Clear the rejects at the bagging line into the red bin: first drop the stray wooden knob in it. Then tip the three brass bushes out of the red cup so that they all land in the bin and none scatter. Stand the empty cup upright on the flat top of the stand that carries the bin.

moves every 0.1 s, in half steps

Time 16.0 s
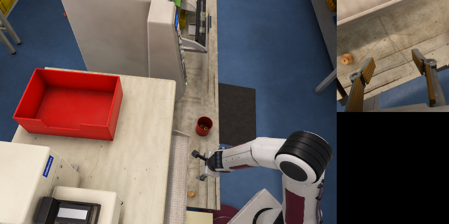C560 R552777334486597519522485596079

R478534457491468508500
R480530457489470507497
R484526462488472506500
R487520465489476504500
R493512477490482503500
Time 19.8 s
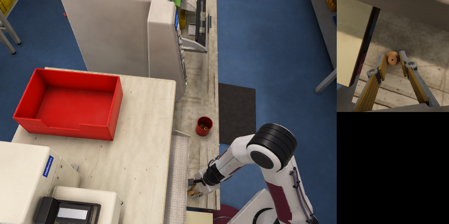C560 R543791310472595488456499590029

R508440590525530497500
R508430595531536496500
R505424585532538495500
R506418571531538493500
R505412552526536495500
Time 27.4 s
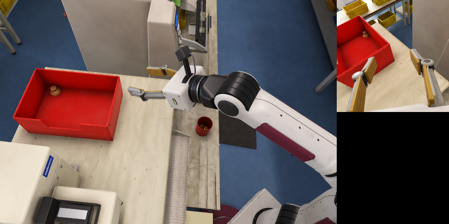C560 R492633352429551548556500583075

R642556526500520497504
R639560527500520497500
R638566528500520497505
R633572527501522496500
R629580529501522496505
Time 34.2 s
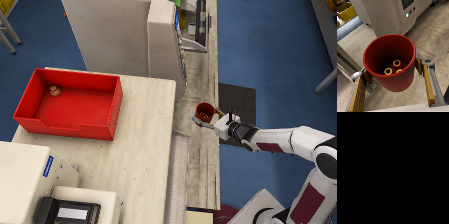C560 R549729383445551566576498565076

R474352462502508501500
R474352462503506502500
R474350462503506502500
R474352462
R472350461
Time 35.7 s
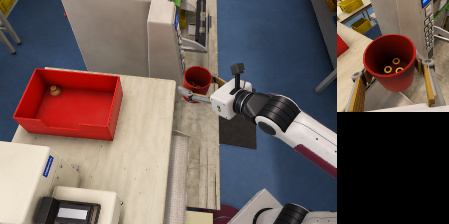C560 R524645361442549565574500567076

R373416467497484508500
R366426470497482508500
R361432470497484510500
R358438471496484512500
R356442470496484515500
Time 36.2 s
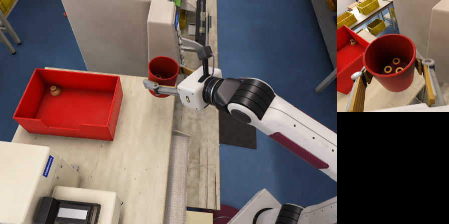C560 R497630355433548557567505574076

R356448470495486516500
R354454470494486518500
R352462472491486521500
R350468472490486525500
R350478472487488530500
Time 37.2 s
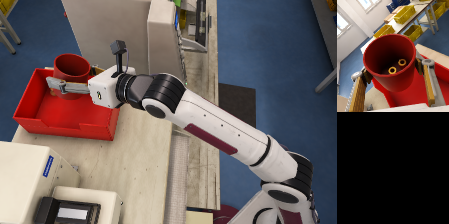C560 R440621345413530539548536580076

R445502490493496515500
R471500495
hold
hold
hold
hold
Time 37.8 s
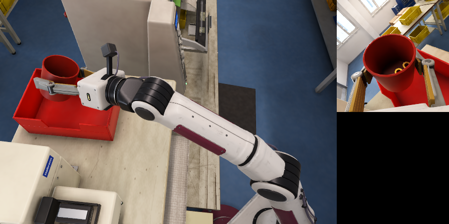C560 R435622344411526537545541580076

R500506500492502504500
R500516500481504508500
R500532500459510517500
R502544501440516525500
R502546501421522530500
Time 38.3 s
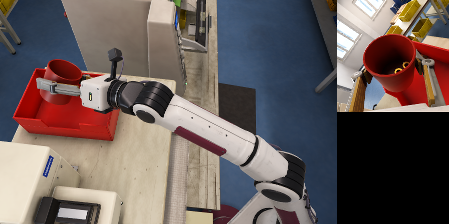C560 R435626344410525537544561566076

R500542500410526534500
R500528500403528536500
R501516498402530538500
R501506498408528537500
R501502498413526534500
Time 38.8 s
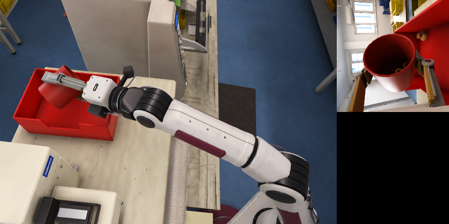C560 R435631344411526537530595506076

R500500500423522531500
R500500500430520529500
R500500500438518525500
R500500500443516524500
R500500500446516521500
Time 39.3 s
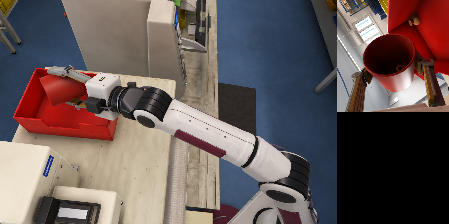C560 R435631344411526537510591459076

R500500500447516522500
R500500500448516521500
R500500500448516521500
R500498500448516521500
R500498500447516522500
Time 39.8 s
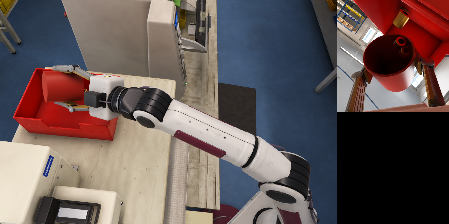C560 R435631344411526537491571430076

R500500500447514522500
R500502500447514522500
R500504500447514520500
R500504500448514521500
R500504500457514517500
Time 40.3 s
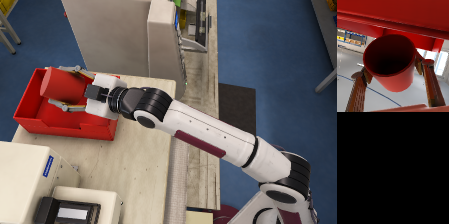C560 R435632344411526537475539411076

R500504500466510514500
R500502500479506507500
hold
hold
hold
hold
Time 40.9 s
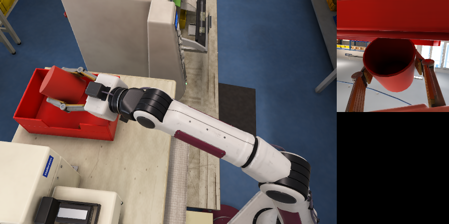C560 R435632344411526537470527408076

R506496499510498490500
R514494498523494477500
R528488496545486459500
R541484496564478443500
R552478495579470435500
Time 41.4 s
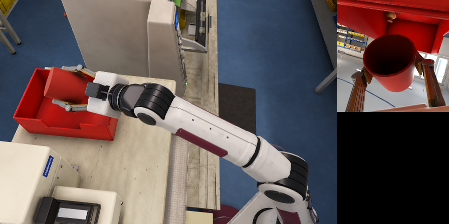C560 R439631344414535538482548414076

R558476494587466433500
R563474493590462436500
R570472491593458438500
R583470491594454441500
R594470490593450443500
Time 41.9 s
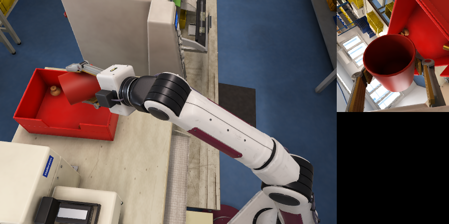C560 R451625342422547542530587460076

R603474489590450446500
R608480488586450448500
R608496488585448449500
R608512488583448448500
R599536486585446447500
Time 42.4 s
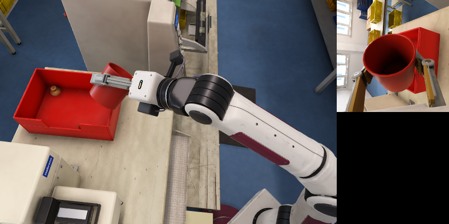C560 R472622340424548544563573528076

R588554487585446447500
R569578490585446447500
R547598491582444450500
R529610492572450457500
R515608494553458468500
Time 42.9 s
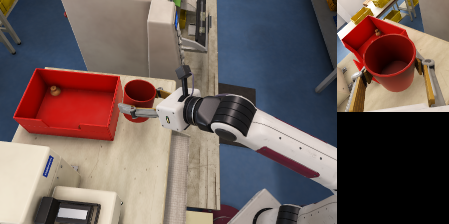C560 R485637337425549544558518579076

R506594495534470479500
R502576497517480488500
R501558498509488495500
R500542500
R500528500501496498500
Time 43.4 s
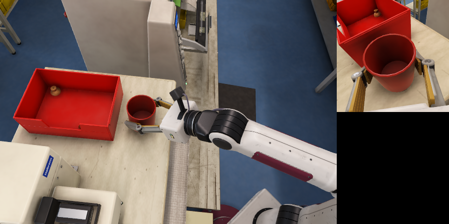C560 R486653337423550540547500588076

hold
R500506500
hold
hold
R500500500500500500531
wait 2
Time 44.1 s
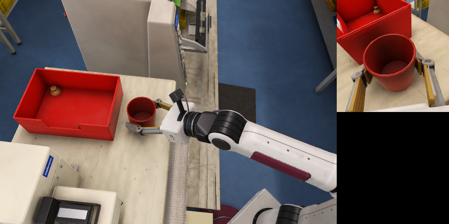C560 R486654337423550540546500589076

hold
hold
hold
R503498500
R512492494
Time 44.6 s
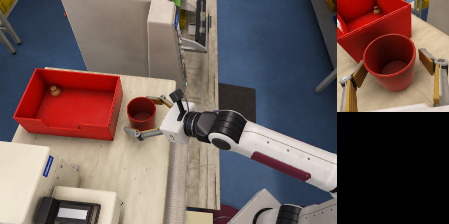C560 R486654337423550540546500589108

R529482485
R555466472
R579450460
R596438451
R603432449
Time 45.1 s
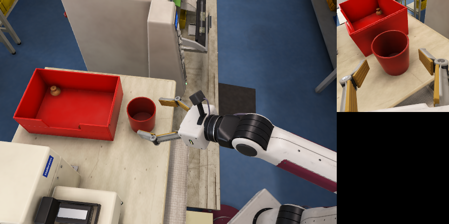C560 R499646330423550540546500589108

R600436449
R591442454
R571456464
R550468475
hold
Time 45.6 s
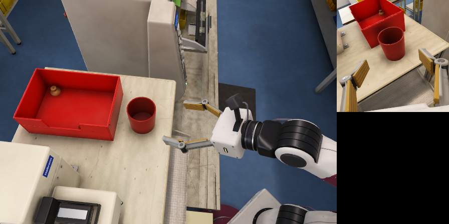C560 R514636322423550540546500589108

R512492494
hold
hold
hold
hold
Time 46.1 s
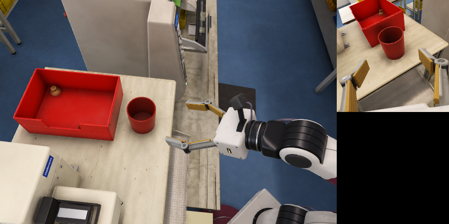C560 R515636322423550540546500589108

hold
hold
hold
hold
hold
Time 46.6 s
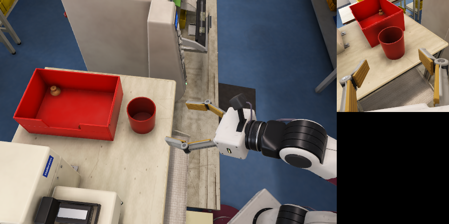C560 R515636322423550540546500589108

done
